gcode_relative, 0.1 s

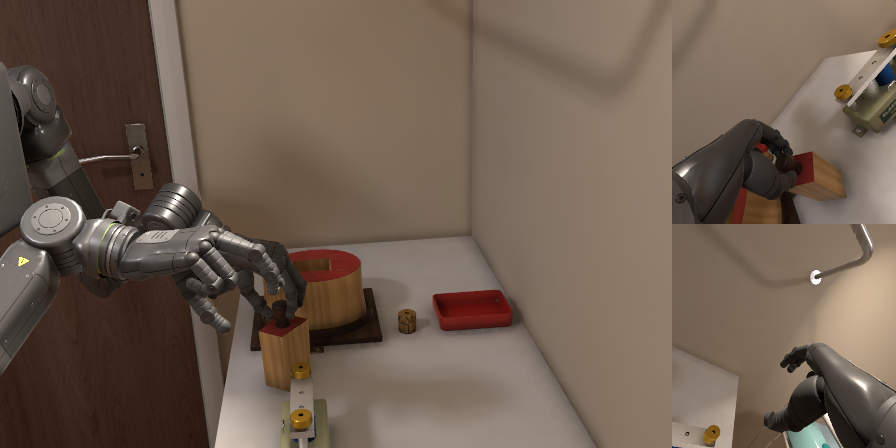R 484 -124 281, 64 0 -77, 77 0 64, 70, tips 15 4 125, 23 89 126, 6 89 125, -10 40 66, -22 39 59. L 440 157 127, 24 17 -96, -97 0 -24, 20, tips 15 -28 124, 24 -62 125, 6 -63 125, -10 -40 64, -21 -39 58. Base. Camera 743 -854 653, -19 92 -35, 98 18 -6

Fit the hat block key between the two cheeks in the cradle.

T1 G91 G1 X0.0 Y0.0 Z0.0 A0.0 B0.0 C0.0 S70.3
T2 G91 G1 X0.1 Y-0.1 Z3.3 A0.0 B0.0 C0.0 S4.9
T2 M100 (thumb) -0.4 1.7 2.1
T2 M100 (ring) 0.0 0.0 -1.1
T2 M100 (little) 0.5 -0.5 -1.5
